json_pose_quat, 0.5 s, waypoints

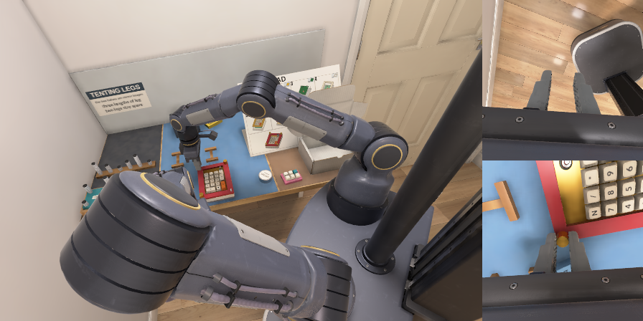R 618 -46 907, 0 1 -100, -62 78 1, 15. L 383 201 974, 0 0 -100, -50 -87 0, 27. Base. Camera 49 366 1590, 45 -54 -71, -82 -56 -10
{"right": {"position": [0.618, -0.046, 0.907], "rotation": [0.001, 0.330, -0.944, -0.003], "gripper": 0.015}, "left": {"position": [0.383, 0.201, 0.974], "rotation": [0.001, 0.966, -0.258, -0.001], "gripper": 0.027}, "base": [0.000, 0.000, 0.000]}

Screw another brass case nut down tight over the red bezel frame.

{"right": {"rotation": [0.003, 0.109, -0.994, -0.002], "gripper": 0.030}, "left": {"position": [0.383, 0.202, 0.974]}}
